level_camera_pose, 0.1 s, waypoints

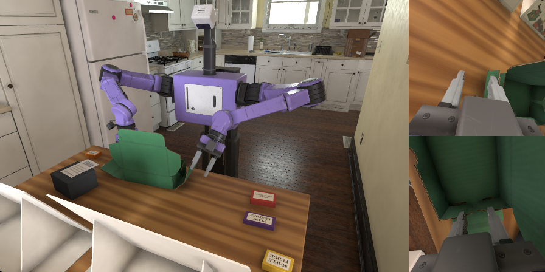R -312 516 931, -1 100 -4, -30 -4 -95, 40. L -25 499 811, -46 75 -46, -89 -38 27, 46. Base. Camera 582, -1 41 91, 100 1 0
R422629483499600496470496405040 L494625453454575454411462527046 B500500500

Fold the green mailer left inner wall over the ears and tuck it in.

R422632483500600498470498405041 L485624456449564443415456527056
